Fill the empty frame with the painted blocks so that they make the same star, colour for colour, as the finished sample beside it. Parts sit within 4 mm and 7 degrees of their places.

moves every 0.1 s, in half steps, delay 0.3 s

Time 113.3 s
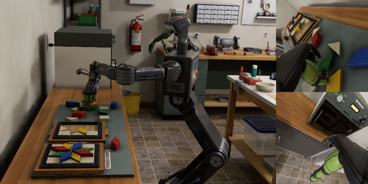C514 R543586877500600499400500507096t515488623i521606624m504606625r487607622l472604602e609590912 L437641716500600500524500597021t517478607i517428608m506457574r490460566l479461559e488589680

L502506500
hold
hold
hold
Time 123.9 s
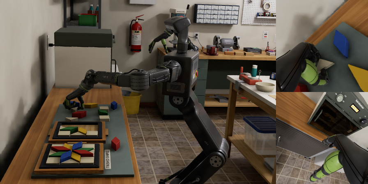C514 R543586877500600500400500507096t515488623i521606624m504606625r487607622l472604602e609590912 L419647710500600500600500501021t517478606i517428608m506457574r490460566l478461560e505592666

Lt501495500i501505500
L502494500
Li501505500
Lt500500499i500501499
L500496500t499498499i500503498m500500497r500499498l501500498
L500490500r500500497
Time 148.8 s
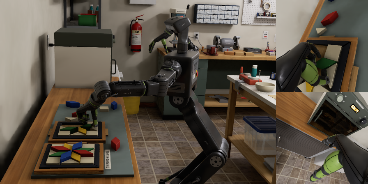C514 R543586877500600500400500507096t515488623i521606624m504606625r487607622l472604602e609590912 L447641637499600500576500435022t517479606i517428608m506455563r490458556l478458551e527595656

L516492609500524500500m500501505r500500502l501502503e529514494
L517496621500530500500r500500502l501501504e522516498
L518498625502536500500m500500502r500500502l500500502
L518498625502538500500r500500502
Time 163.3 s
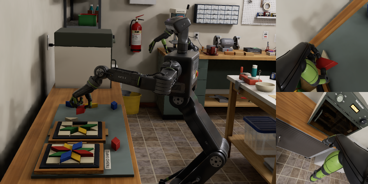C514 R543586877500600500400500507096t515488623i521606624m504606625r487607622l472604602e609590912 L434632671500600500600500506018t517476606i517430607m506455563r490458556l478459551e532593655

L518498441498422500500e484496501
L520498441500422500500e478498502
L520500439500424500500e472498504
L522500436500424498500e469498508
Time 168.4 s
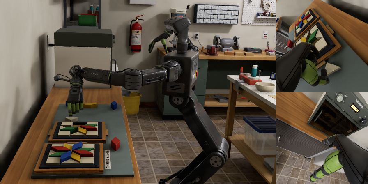C514 R543586877500600500400500507096t515488623i521606624m504606625r487607622l472604602e608590912 L423640668500600500496500600021t517478606i517428607m506456574r490460566l479460559e496593673

L502498500
hold
L502502500
L502510500
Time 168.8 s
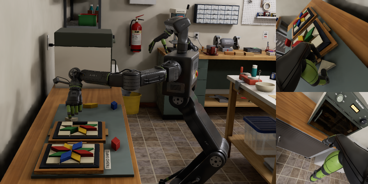C514 R543586877500600500400500507096t515488623i521606624m504606625r487607622l472604602e609590912 L422643670500600500496500600021t517478606i517428607m506456574r490460566l479460559e495594674

L502514500
L502512500
L502508502
hold
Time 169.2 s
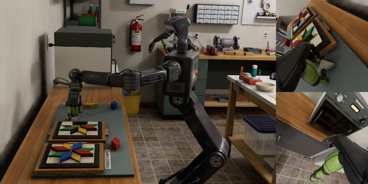C514 R543586877500600499400500507096t515488623i521606624m504606625r487607622l472604602e609590912 L422645670500600500496500600021t517478606i517428607m506456574r490460566l479460559e495594674

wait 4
L502496498
hold
hold
hold
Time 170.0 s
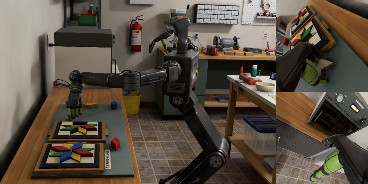C514 R543586877500600499400500507096t515488623i521606624m504606625r487607622l472604602e609590912 L422646670500600500497500600021t517478606i517428607m506456574r490460566l479460559e495595674

Lt500495500i500505500
hold
Li500505500
Lt500501500i500501500
Lt500499499i500503499m500500498r500500498l500500498
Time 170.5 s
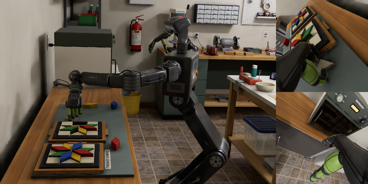C514 R543586877500600500400500507096t515488623i521606624m504606625r487607622l472604602e609590912 L422646669500600500496500600020t517477606i517429607m506456574r490460566l479460559e495595674

Lm500500497r500500497
Lt501497499m500500497r500500497l501500497
Li501503499m500500497r500500497
L502496500t500497499m500500497r500500497l500500498
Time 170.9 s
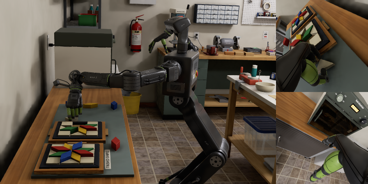C514 R543586877500600500400500507096t515488623i521606624m504606625r487607622l472604602e609590912 L422646669500600500496500600018t517476606i517432608m506456573r490460565l478460558e495595674

L502494500m500500497r500500497l500500498
L502484500
L502470498
L514460481m500500499r500499499l500499499
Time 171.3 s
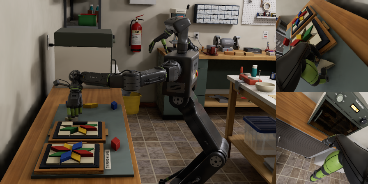C514 R543586877500600499400500507096t515488623i521606624m504606625r487607622l472604602e609590912 L422646669500600500497500600017t517475606i518432608m506456569r490460561l479460555e495595674

L533452452501496504500
L549460429499494506500
L558482416499494506500
L551500428499496506500
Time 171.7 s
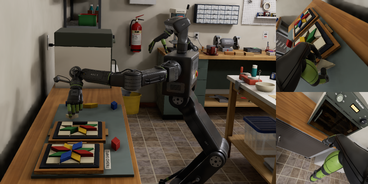C514 R543586877500600499400500507096t515488623i521606624m504606625r487607622l472604602e609590912 L424639666500600500496500600017t517475606i518432608m506456567r490459560l478460554e496594673

L535508450499498506500
L519508476499498504500
L509504492
hold
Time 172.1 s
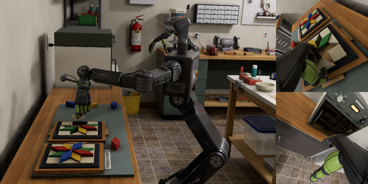C514 R543586877500600500400500507096t515488623i521606624m504606625r487607622l472604602e608590912 L435637651495600500493500600016t517475606i518432608m506456567r490459559l478459554e509593663

hold
hold
L500498500
hold
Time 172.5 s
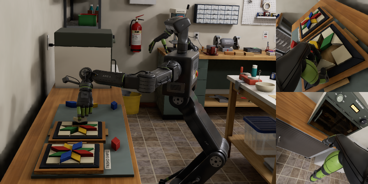C514 R543586877500600500400500507096t515488623i521606624m504606625r487607622l472604602e609590912 L436638649493600499492500600016t517475606i518432608m506456567r490459559l478459554e513593662

L502498502500492500500
L502500502498486500500
L502502502498490500500
L502502502
L502504502
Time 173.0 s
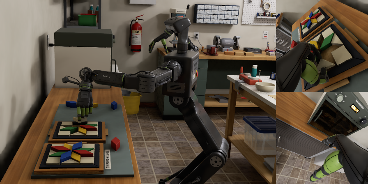C514 R543586877500600500400500507096t515488623i521606624m504606625r487607622l472604602e609590912 L436638648493600499489500599016t517475606i518432608m506456567r490459559l478459554e512593662

L500508502
L500510500
L500512500
L502512502
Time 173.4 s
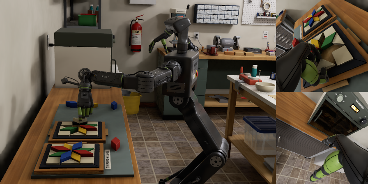C514 R543586877500600500400500507096t515488623i521606624m504606625r487607622l472604602e609590912 L436639648493600498485501599016t517475606i518432608m506456567r490459559l478459554e511593662

L502510502
L500506502
L500504502
L501502504
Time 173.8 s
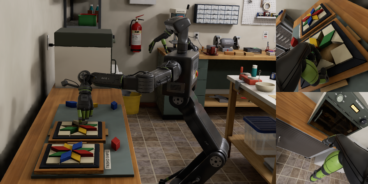C514 R543586877500600500400500507096t515488623i521606624m504606625r487607622l472604602e609590912 L436642648493600498485501599016t517475606i518432608m506456567r490459559l478459554e511594662

L500500502
L500500502
hold
hold
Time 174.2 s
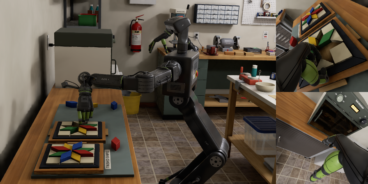C514 R543586877500600500400500507096t515488623i521606624m504606625r487607622l472604602e609590912 L436643649493600498485501599016t517475606i518432608m506456567r490459559l478459554e511594662

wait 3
L500498502
hold
hold
Lt501499500i500502500
Lt500500499i500501500
Lt500502500i500498500
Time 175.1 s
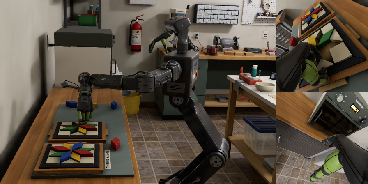C514 R543586877500600500400500507096t515488623i521606624m504606625r487607622l472604602e609590912 L436644649493600498485501599016t517475606i518432608m506456567r490459559l478459554e511594662

Lt499504501i500496500
Lt500503500
Lt500501500m500500503r500500502l500500502
L500496502i499499500m500500505l501502503
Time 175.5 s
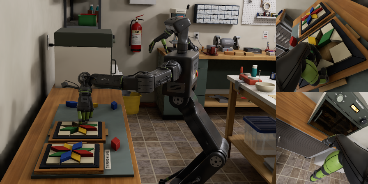C514 R543586877500600500400500507096t515488623i521606624m504606625r487607622l472604602e609590912 L436643649493600498485501599017t517476606i518432608m506456567r490459559l478459554e511594662

L500490502m500500505
L502482510m500500504r500500502l501501503
L503478524r500500502l500500503
L502482549502502500500m500500502r500500502l500500502
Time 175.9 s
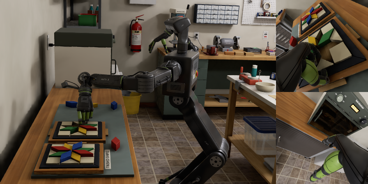C514 R543586877500600500400500507096t515488623i521606624m504606625r487607622l472604602e609590912 L436643649493600498485501599022t517478607i517428608m506456570r490459561l478460555e511594662

L501486575502504498500r500500502l500500502
L504490599500506498500r500500502l500500501
Re500500498 L506496617500508498500e469494519
L505498625502510498500r500501501
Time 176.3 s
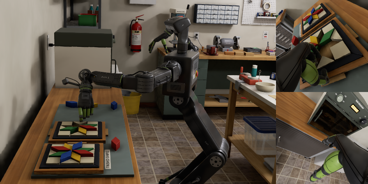C514 R543586877500600500400500507096t515488623i521606624m504606625r487607622l472604602e609590912 L436640654493600499486500599022t517478607i517427608m506456574r490459564l479461559e511593663

L504498628501510496500
Re500500498 L506500627501510496500e447482542
L505498625501512496500e445464548
L505496624503510495500e442462557
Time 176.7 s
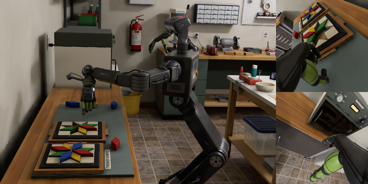C514 R543586877500600500400500507096t515488623i521606624m504606625r487607622l472604602e609590912 L437639678495600499492501600022t517478607i517427608m506456574r490459566l479461560e504593667

L505500625503510495500e442464565
L505500615502508498500e447466568
L505500601502506498500e455458569
L504504577502504498500e465462560
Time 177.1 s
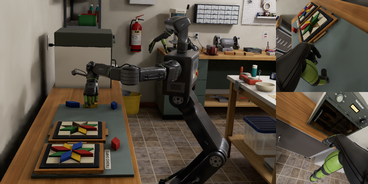C514 R543586877500600500400500507096t515488623i521606624m504606625r487607622l472604602e609590912 L438639705498600500499500600022t517478607i517427608m506456574r490460566l479461560e492587677

L502508551e478472543
L503508526502502500500e489484525
L504504509e496492511
hold
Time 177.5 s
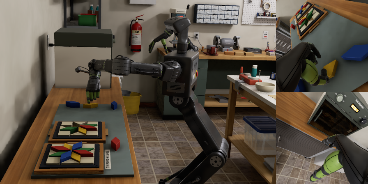C514 R543586878500600499400500507096t515488623i521606624m504606625r487607622l472604602e608590912 L439640726499600500504500600022t517478607i517427608m506456574r490460566l479461560e482579691

hold
hold
hold
L502498498
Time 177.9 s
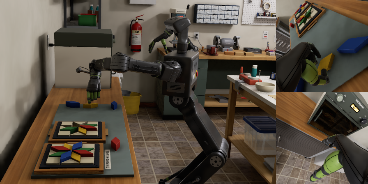C514 R543586878500600499400500507096t515488623i521606624m504606625r487607622l472604602e608590912 L439641731500600500505500600022t517478607i517427608m506456574r490460566l479461560e480577695

L501498496
L501498496
hold
L502498498
hold
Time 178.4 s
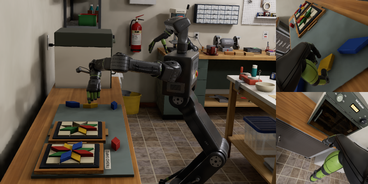C514 R543586878500600499400500507096t515488623i521606624m504606625r487607622l472604602e608590912 L439641731500600500505500600022t517478607i517427608m506456574r490460566l479461560e481577694

L502500498
L502510498
L502520498
L502520500498500500500
L502514500
L502506500
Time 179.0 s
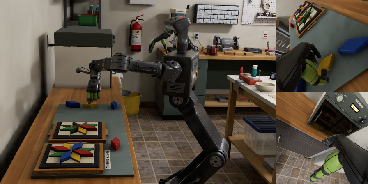C514 R543586878500600499400500507096t515488623i521606624m504606625r487607622l472604602e608590912 L439642730500600500505500600022t517478607i517427608m506456574r490460566l479461560e481577694

hold
hold
Lt500495500i500505500
hold
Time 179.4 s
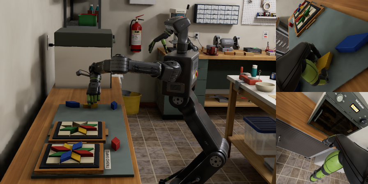C514 R543586878500600499400500507096t515488623i521606624m504606625r487607622l472604602e608590912 L439646730500600499505501600022t517478607i517427608m506456574r490460566l479461560e480579695

Li501505500
Lt500500499i500502499
Lt500497498i501504497m500500497r500499498l500499498
Lt500495498i501506497r500500497l501500497
Li501505498m500500497r500500497l501499497
Lt501493498i501506498m500500497r500500497l501499497
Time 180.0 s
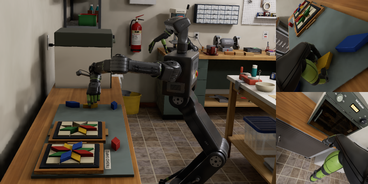C514 R543586878500600499400500507096t515488623i521606624m504606625r487607622l472604602e608590912 L439645730500600500505500600018t517476607i517430608m506456574r490460566l479461560e480579695

Lm500500497r500500497
L502494498m500500497r500500497l500500498
L502484498m500500497r500500497l500500498
L502470498
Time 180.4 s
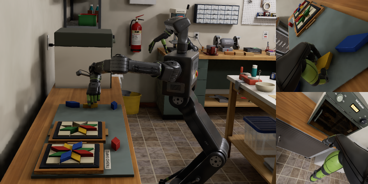C514 R543586878500600499400500507096t515488623i521606624m504606625r487607622l472604602e608590912 L439646730500600500505500600018t517476606i517431607m506456570r490460562l479460556e480579695

L501456484500508500500m500500497r500499497l500499498
L498442460500520500500
L496444431500530500500m500500497l500499498
L495462405500540500500m500499498r499499499
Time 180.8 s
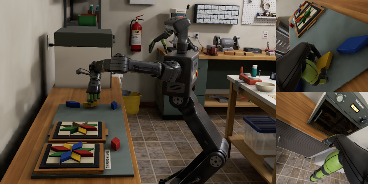C514 R543586878500600499400500507096t515488623i521606624m504606625r487607622l472604602e608590912 L439642730500600500505500600018t517476606i517431607m507456567r490460559l479460553e480578694

L494482391500548498500e581518406
L493494389500552498500
L492498393500554500500r500498499
L493500395500556500500
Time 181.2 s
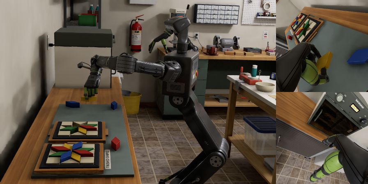C514 R543586878500600499400500507096t515488623i521606624m504606625r487607622l472604602e609590912 L438632717500600500526500597018t517476606i517431607m507456563r490459557l478459551e490577681

L493498399498556500500
L493498399498556500500
L493500397498556500500
L491498396500556500500
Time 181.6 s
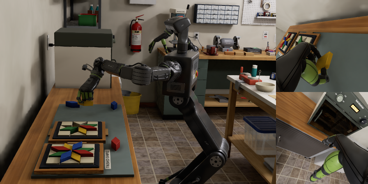C514 R543586877500600499400500507096t515488623i521606624m504606625r487607622l472604602e609590912 L437632696500600501557499582018t517476606i517431607m507455563r490457556l478458551e510587663

L490498394500554500500e545544491
L492498391498552500500e532532495
L493500395498546500500e510510498
L492502404498538500500e498498500
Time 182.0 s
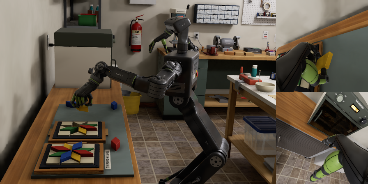C514 R543586877500600499400500507096t515488623i521606624m504606625r487607622l472604602e609590912 L435632671501600501588499547018t517476606i517431607m507455563r490457556l478458551e527599656

L494504424498528500500
L495508448498516500500
L496508472498506500500
L500502490
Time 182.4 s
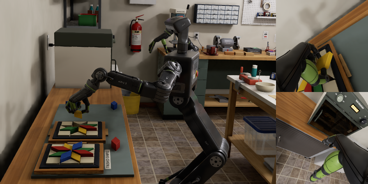C514 R543586877500600500400500507096t515488623i521606624m504606625r487607622l472604602e609590912 L433632649500600501599500516018t517476606i517431607m507455563r490457556l478458551e530602656

hold
hold
hold
hold
